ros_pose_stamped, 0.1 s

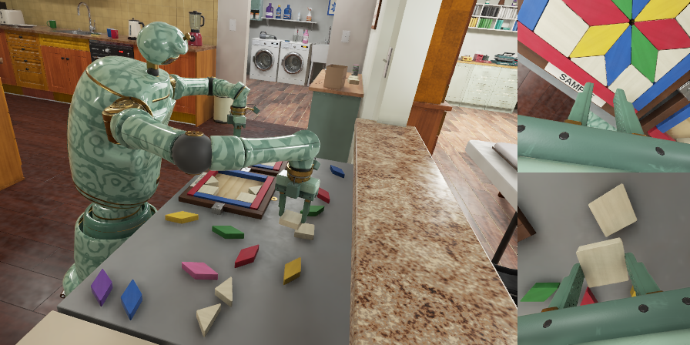R 619 -354 88, 0 0 -100, 88 -48 0, 57. L 457 237 85, -1 -1 -100, 19 -98 1, 29. Base. Camera 435 -1143 592, 9 90 -43, 99 -6 8
right_pose: {position: {x: 0.6190, y: -0.3541, z: 0.0876}, orientation: {x: 0.859, y: 0.511, z: 0.000, w: 0.001}}
right_gripper: {position: 0.0567}
left_pose: {position: {x: 0.4571, y: 0.2372, z: 0.0855}, orientation: {x: 0.996, y: 0.093, z: -0.003, w: 0.005}}
left_gripper: {position: 0.0292}
base: {forward: 0.0000, left: 0.0000, turn_left: 0.000}

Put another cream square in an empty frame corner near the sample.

right_pose: {position: {x: 0.6047, y: -0.2947, z: 0.0889}, orientation: {x: 0.850, y: 0.526, z: 0.000, w: -0.004}}
right_gripper: {position: 0.0467}
left_pose: {position: {x: 0.4572, y: 0.2374, z: 0.0853}, orientation: {x: 0.996, y: 0.094, z: -0.003, w: 0.005}}
base: {forward: 0.0000, left: 0.0001, turn_left: 0.000}
